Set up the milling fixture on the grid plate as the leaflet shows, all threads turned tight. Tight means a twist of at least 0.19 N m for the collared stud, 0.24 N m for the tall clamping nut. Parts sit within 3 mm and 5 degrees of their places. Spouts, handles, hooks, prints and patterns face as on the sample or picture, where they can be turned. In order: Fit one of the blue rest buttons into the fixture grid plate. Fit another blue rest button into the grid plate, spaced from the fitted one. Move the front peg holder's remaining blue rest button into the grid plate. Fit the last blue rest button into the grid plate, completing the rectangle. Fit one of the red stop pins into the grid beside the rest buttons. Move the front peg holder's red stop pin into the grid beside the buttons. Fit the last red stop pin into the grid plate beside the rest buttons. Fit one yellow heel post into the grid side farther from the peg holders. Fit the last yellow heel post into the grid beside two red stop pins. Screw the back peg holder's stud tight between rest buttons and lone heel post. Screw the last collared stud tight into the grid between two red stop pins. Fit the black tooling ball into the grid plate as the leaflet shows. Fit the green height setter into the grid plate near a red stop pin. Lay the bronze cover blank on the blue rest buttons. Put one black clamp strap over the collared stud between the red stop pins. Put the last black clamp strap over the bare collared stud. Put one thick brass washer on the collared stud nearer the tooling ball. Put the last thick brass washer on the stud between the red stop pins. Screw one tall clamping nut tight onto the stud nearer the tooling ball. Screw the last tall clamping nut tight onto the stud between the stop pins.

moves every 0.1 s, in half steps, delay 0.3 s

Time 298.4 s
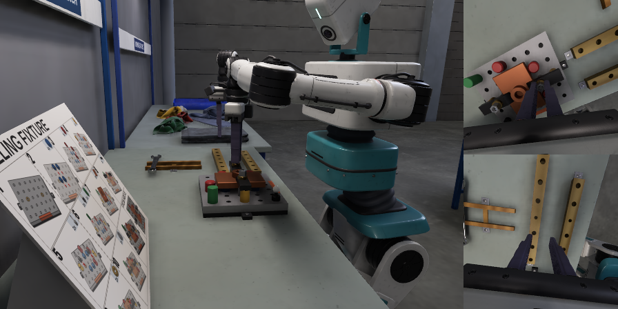C514 R496562571500600500599500512039e531513635 L504569509500600500529500596016e520509436

L500500500500564500500
L500500500500522500500
hold
L500500500500492500500
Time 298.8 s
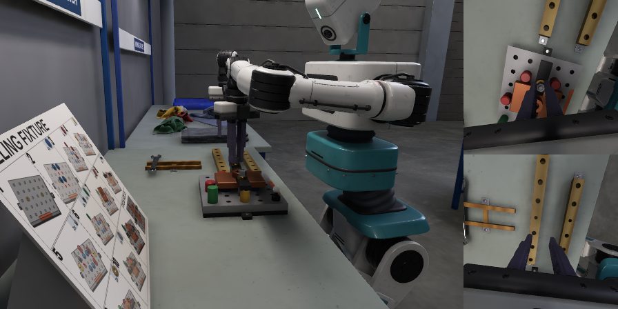C514 R496562571500600500599500512039e531513635 L504569509500600500589500546016e520511436

L500500500500450500500
L500500500500408500500e501484503
L500500500500390500500
L498500499500386500500
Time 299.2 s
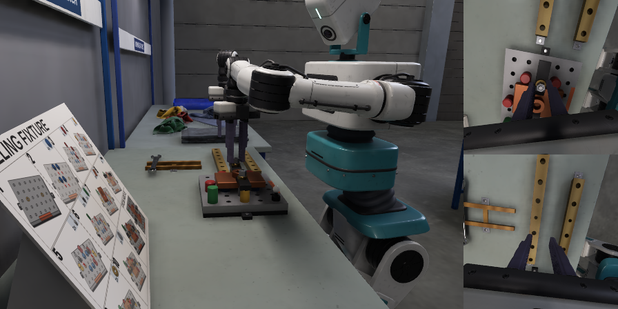C514 R496562571500600500599500512039e531513635 L504569509500600500587500549026e520511436

L500500500500386500500
L500500500500386500500
L500500500500388500500
L500500500500388500500
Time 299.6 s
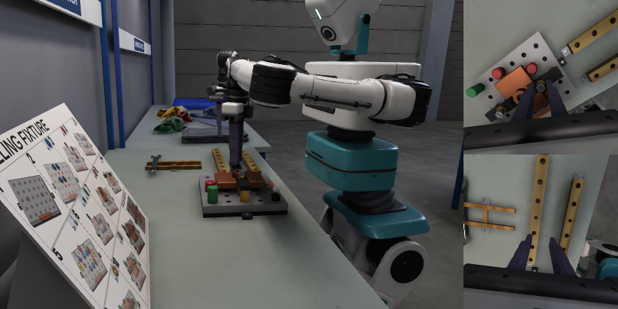C514 R496562571500600500599500512039e531513635 L504569509500600500522500597026e520508436

L500500500500386500500
L500500500502386501500
L500500500502386501500
L500500500500386500500
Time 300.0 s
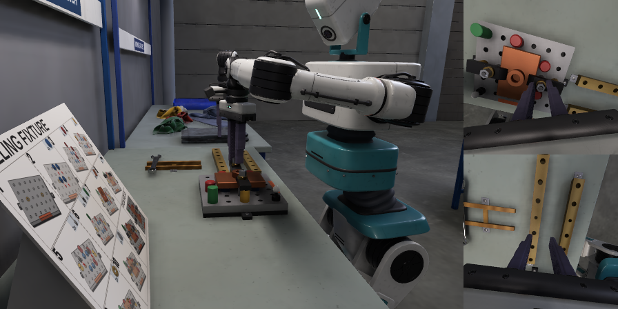C514 R496562571500600500599500512039e531513635 L504569509500600499440501580026e520506436

L500500500500386500500
L500500500500388500500
L500500500500388500500e504478501
L500500500500386500500
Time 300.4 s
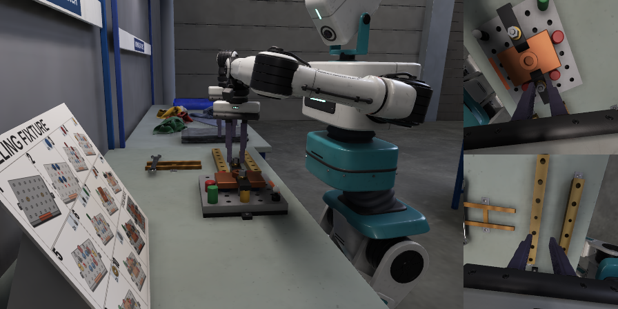C514 R496562571500600500599500512039e531513635 L504569509500600500400500505026e521504436

L500498500500386500500
L500500500500386500500
L500500500499386502500
L502500501500388500500
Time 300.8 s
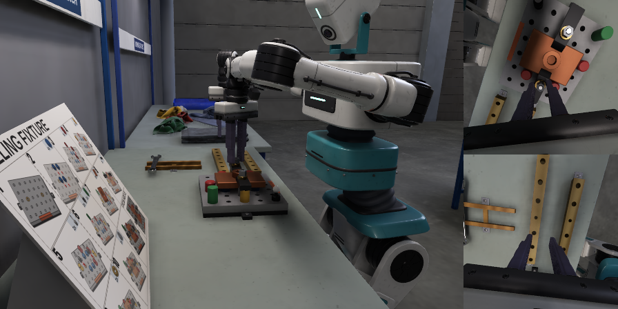C514 R496562571500600500599500512039e531513635 L504569509500600500432500427026e521500436

L500500500500388500500
L498500499500386500500
L500500500500386500500
L500498500500394500474
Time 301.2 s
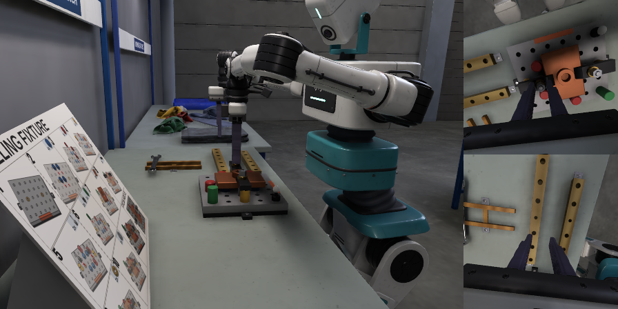C514 R496562571500600500599500512039e532513635 L504569509500600500512500401026e522496437

L502500501500436500500
L500500500500478500500
hold
hold
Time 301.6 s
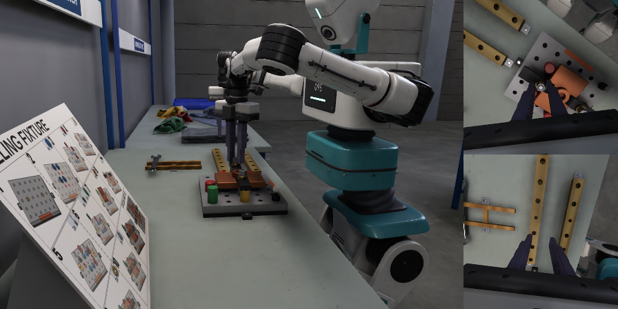C514 R496562571500600500599500512039e532513635 L504569509500600500580500439022e524492437

hold
L500502500500550500500
L500502500500598500500
L500502500500612500500
L500502500500614500500
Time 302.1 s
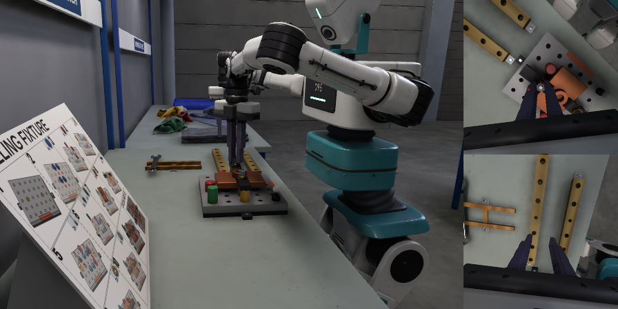C514 R496562571500600500599500512039e532513635 L504569509500600500582500443016e524491437

L500502500500614500500
L500502500500614500500
L500502500500614500500
L500502500500614500500e497510501
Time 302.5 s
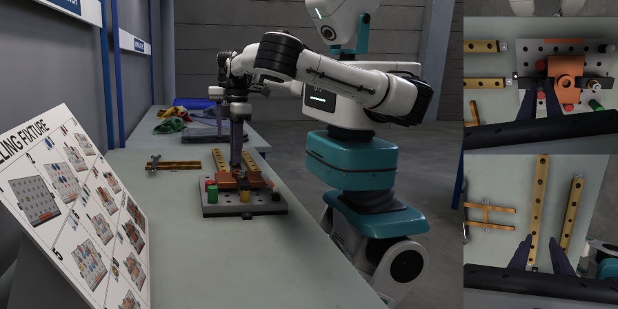C514 R496562571500600500599500512039e532513635 L504569509500600500516500401016e522496437

L501502498500614500500
L501502498500614500500
L501502498500614500500
L501502498500614500500
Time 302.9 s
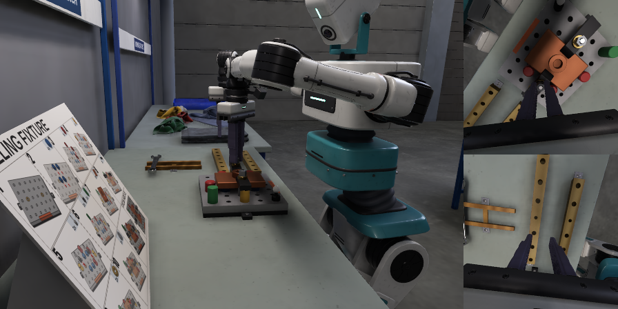C514 R496562571500600500599500512039e532513635 L504569509500600500434500424016e522499436

L501502498500614500500
L499502497500612500500
L498502499500612500500
L498502499500614500500
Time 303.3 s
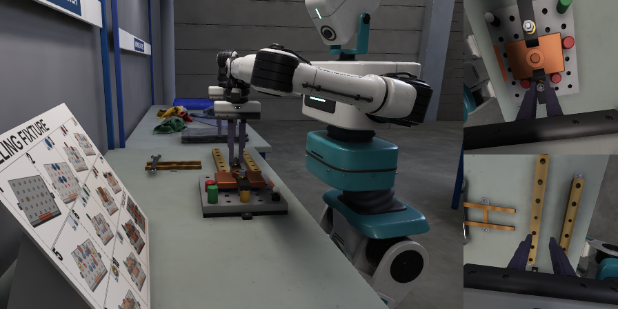C514 R496562571500600500599500512039e532513635 L504569509500600500400500502016e521503436

L498502499500614500500
L498502499500614500500
L498502499500614500500
L498502499500614500500
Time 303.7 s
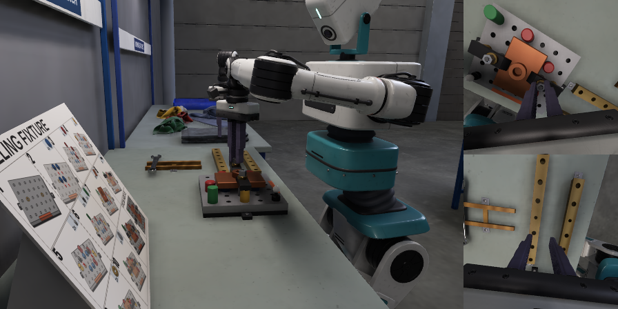C514 R496562571500600500599500512039e532513635 L504569509500600500437500578016e520506436

L498502499500612500500
L498502499500614500500
L498502499500614500500
L497502501500606500510
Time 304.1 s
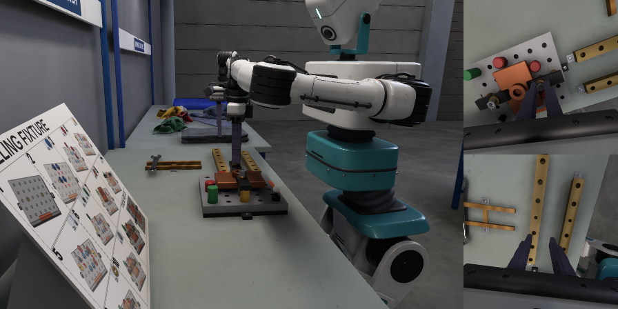C514 R496562571500600500599500512039e531513635 L504569509500600500519500598016e520509436

L497502501500568500500
hold
hold
hold
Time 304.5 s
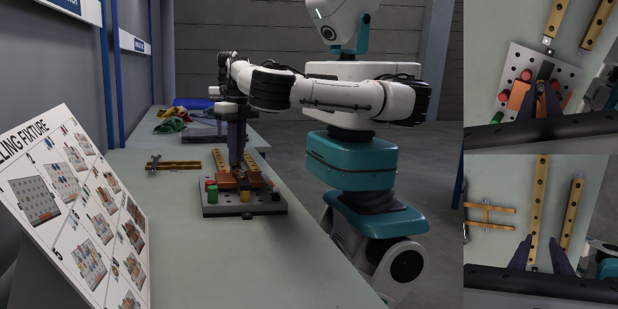C514 R496562571500600500599500512039e531513635 L504569509500600500586500551016e520511436

L502500501
L502498501500494500500
L500500500500458500500
L500500500500418500500
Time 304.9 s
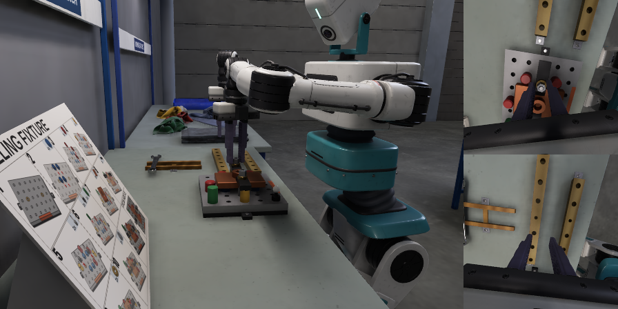C514 R496562571500600500599500512039e531513635 L504569509500600500591500542026e520511436

L500500500500400500500
L500498500500398500500e501482503
L500500500500398500500
L500500500500398500500
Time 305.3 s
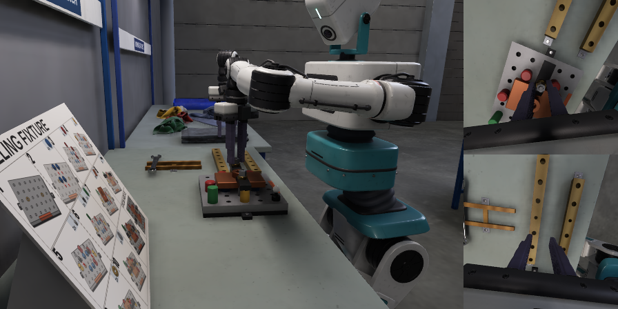C514 R496562571500600500599500512039e531513635 L504569509500600500573500569026e520510436

L500500500500398500500
L500500500500398500500
L500500500500398500500
L500500500500398500500
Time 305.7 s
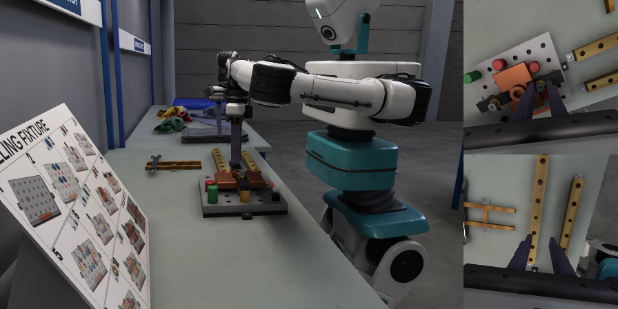C514 R496562571500600500599500512039e531513635 L504569509500600500503500600026e520508436

L500500500500398500500
L500500500500398500500
L500500500500398500500
L500500500500398500500
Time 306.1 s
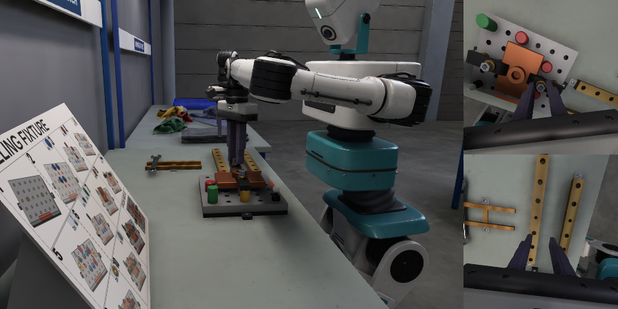C514 R496562571500600500599500512039e532513635 L504569509500600500431500573026e520506436

L500500500500398500500
L500500500499406502474
L500500500499442502500
L500500500500480500500
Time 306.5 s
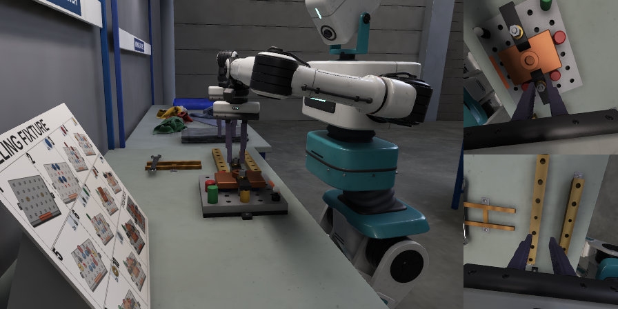C514 R496562571500600500599500512039e532513635 L504569509500600500400500503026e521504436

hold
hold
hold
hold
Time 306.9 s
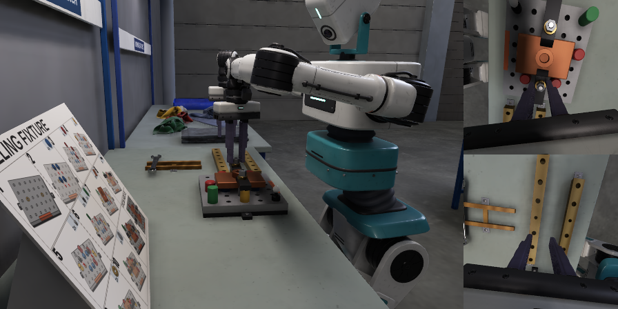C514 R496562571500600500599500512039e532513635 L504569509500600499409500458022e521502436

hold
L500500500500544500500
L500500500500588500500
L500500500500604500500
L500500500500598500500
L500500500500562500500
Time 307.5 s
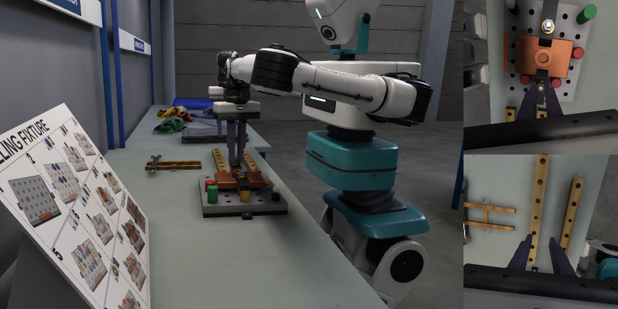C514 R496562571500600500599500512039e532513635 L504569509500600500405500470016e521503436

L498500499500524500500
hold
hold
L498500499500548500500
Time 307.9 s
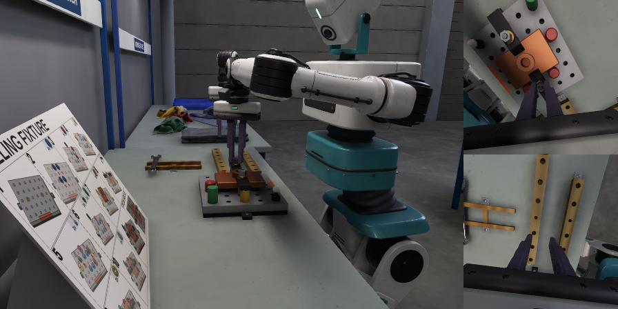C514 R496562571500600500599500512039e532513635 L504569509500600500405500531016e520505436

L498500499500592500500
L498500499500606500500
L500500500500600500500
L500500500500564500500
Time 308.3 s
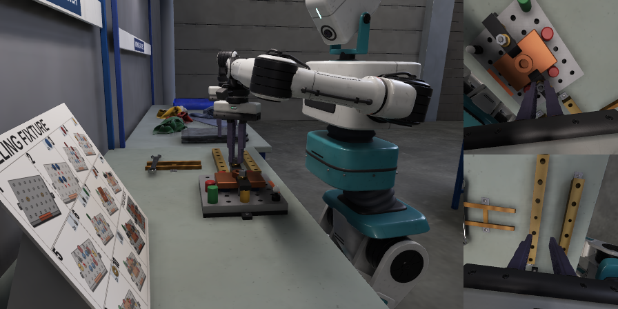C514 R496562571500600500599500512039e532513635 L504569509500600500411500545017e520505436

hold
L502500501500506500500
hold
L502500501500502500511
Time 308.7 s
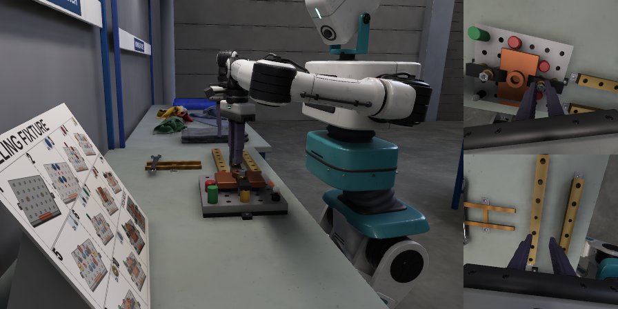C514 R496562571500600500599500512039e532513635 L504569509500600500456500590019e520507436

hold
hold
hold
hold
hold
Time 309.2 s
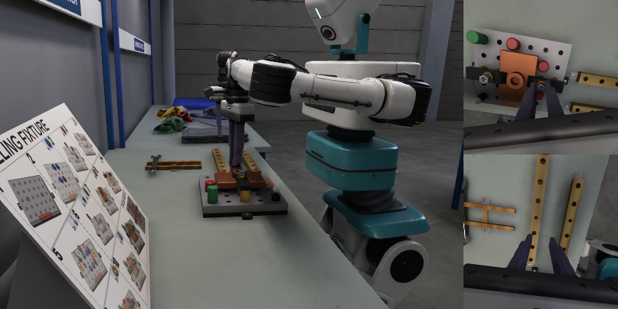C514 R496562571500600500599500512039e532513635 L504569509499600500457500591019e520507436

hold
hold
L498484499
L498466499
L501448496e506464500
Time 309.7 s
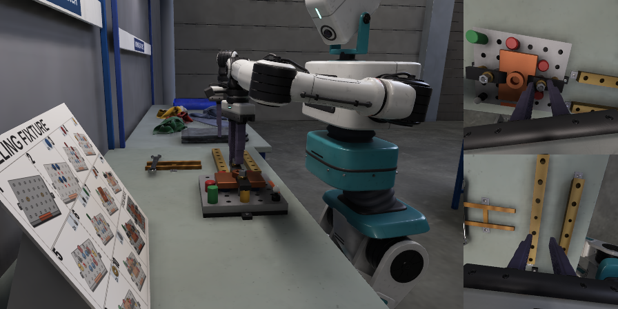C514 R496562571500600500599500512039e532513635 L504569509499600500458500591030e520507436

L503438486498500499530e509462492
L505436460e514468471
L510440434
L515448412e536466419
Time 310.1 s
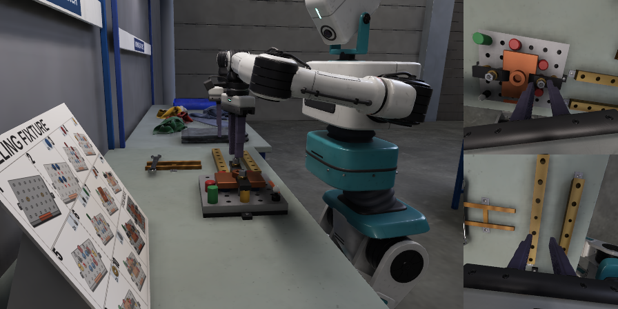C514 R496563571500600500599500512039e532513635 L504562509500600500458500591030e521503436

L518458398e546466408
L518468392e551484407
L519476390e560484411
L519482390e568486413
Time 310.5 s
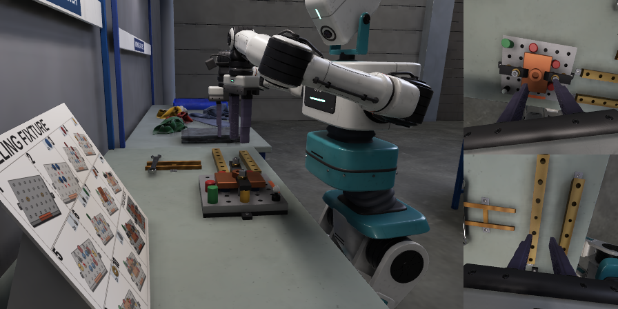C514 R496562571500600500599500512039e532513635 L506549495499600500458500591060e526496424

L519486390e568500420
L518492398e562516430
L515498408e558520442
L511504424e550520454
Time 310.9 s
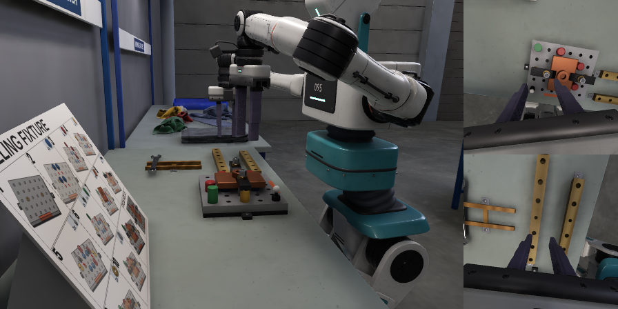C514 R496562571500600500599500512039e532513635 L510543471499600500458499591060e540492404

L510508440e539516467
L507512462
L503514478
L501510490
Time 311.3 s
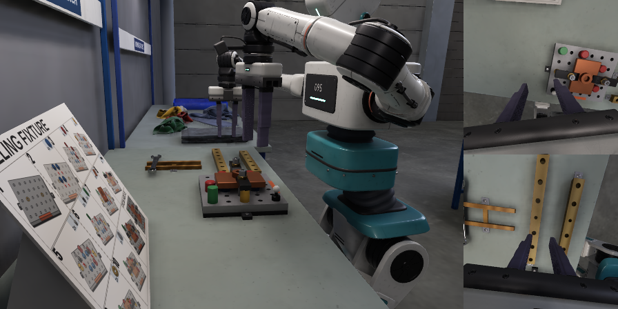C514 R496562571500600500599500512039e532513635 L514542451499600500458499591060e553496390

hold
hold
hold
hold
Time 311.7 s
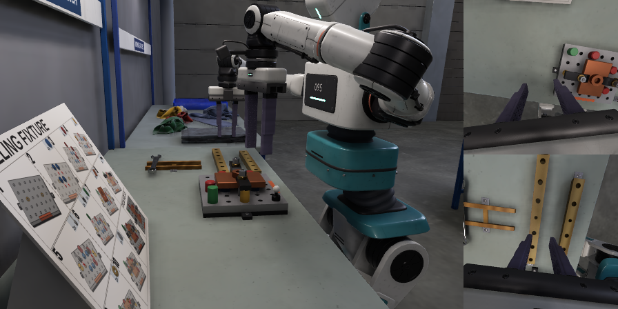C514 R496562571500600500599500512039e532513635 L515545445500600500458500591060e557499386

hold
hold
hold
hold
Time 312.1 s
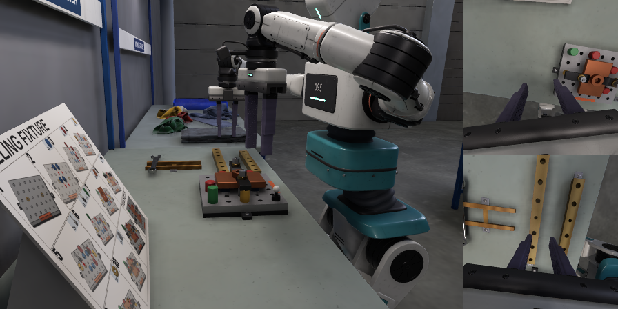C514 R496562571500600500599500512039e532513635 L515545445500600499458500591060e557499386

hold
hold
hold
hold
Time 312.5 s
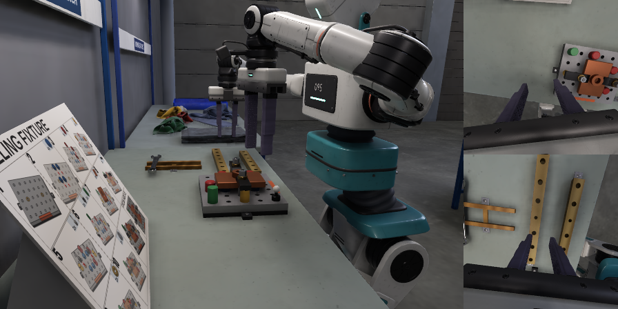C514 R496562571500600500599500512039e532513635 L515545445500600499458500591060e557499386

hold
hold
hold
hold
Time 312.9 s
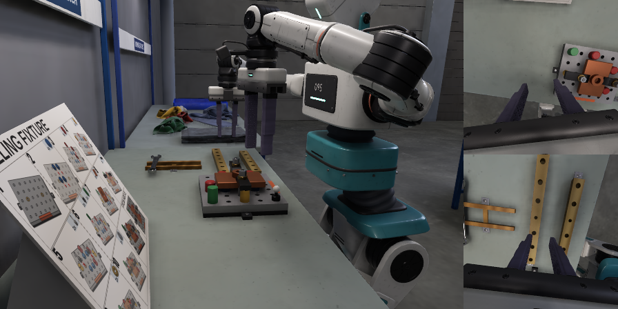C514 R496562571500600500599500512039e532513635 L515545445500600499458500591060e557499386

done
